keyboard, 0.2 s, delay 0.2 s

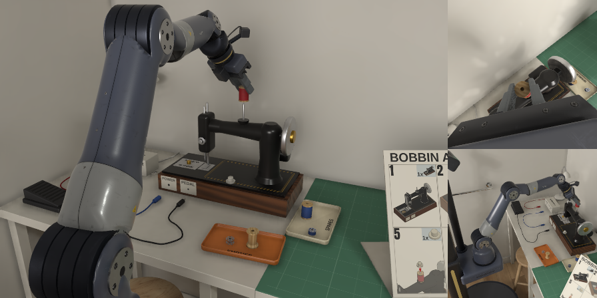R 59 229 1075, 49 76 44, 67 0 -74, 29. Base. Camera 561, 0 36 93, 100 0 0

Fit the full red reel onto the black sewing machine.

> f5 x29
